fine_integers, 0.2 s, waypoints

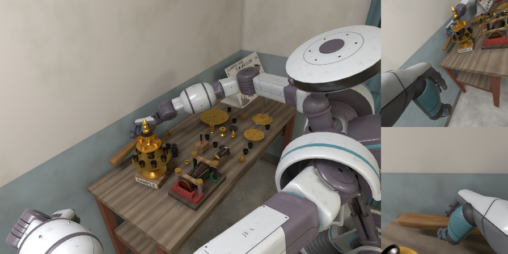R 966 -120 118, 17 55 -82, 98 -21 6, 16, tips 22 33 153, 23 83 155, 9 56 78. L 745 499 203, 0 0 -100, -64 76 0, 43, tips 21 -26 153, 30 -89 155, 5 -90 155. Base. Camera 113 775 983, 41 -72 -56, -89 -45 -7
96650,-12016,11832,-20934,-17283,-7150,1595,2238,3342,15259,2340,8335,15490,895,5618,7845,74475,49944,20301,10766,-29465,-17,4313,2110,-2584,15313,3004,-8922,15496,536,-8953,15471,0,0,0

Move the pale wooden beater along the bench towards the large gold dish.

95320,-13814,11832,-21059,-17109,-7138,0,2643,5795,14480,2688,5892,14679,898,5625,7850,74403,49904,20380,10767,-29467,-16,4414,2120,-2549,15311,3005,-9003,15399,538,-8948,15475,-17,34,0
